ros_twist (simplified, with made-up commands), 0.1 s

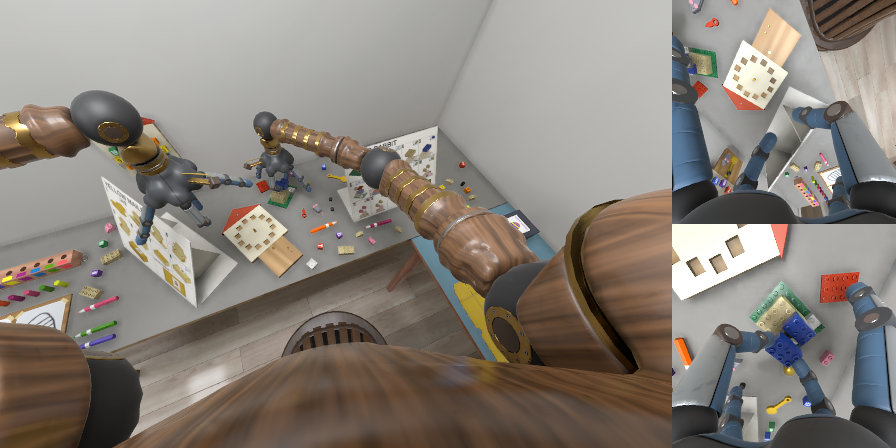R 772 105 94, -1 2 -100, 88 -47 -2, 41, tips 0 -30 177, 115 0 177, 0 31 178, -121 0 175. L 485 290 343, 0 0 -100, -89 -46 0, 39, tips 0 29 179, 146 0 158, 0 -30 179, -144 0 159. Base. Camera 103 -8 858, 48 -9 -87, -18 -98 0

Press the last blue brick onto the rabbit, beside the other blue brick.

right_twist: {linear: {x: -0.001, y: -0.007, z: -0.032}, angular: {x: 0.00, y: 0.00, z: 0.00}}
right_gripper: {position: 0.026}
right_thumb: {thumb_x: 0.000, thumb_y: 0.000, thumb_z: 0.000}
right_index: {index_x: 0.000, index_y: 0.000, index_z: 0.000}
right_middle: {middle_x: 0.000, middle_y: 0.000, middle_z: 0.000}
right_ring: {ring_x: 0.000, ring_y: 0.000, ring_z: 0.000}
left_twist: {linear: {x: 0.000, y: 0.000, z: 0.000}, angular: {x: 0.00, y: 0.00, z: 0.00}}
left_gripper: {position: 0.039}
left_thumb: {thumb_x: 0.000, thumb_y: 0.000, thumb_z: 0.000}
left_index: {index_x: 0.000, index_y: 0.000, index_z: 0.000}
left_middle: {middle_x: 0.000, middle_y: 0.000, middle_z: 0.000}
left_ring: {ring_x: 0.000, ring_y: 0.000, ring_z: 0.000}
cmd_vel: {linear: {x: 0.000, y: 0.000}, angular: {z: 0.00}}
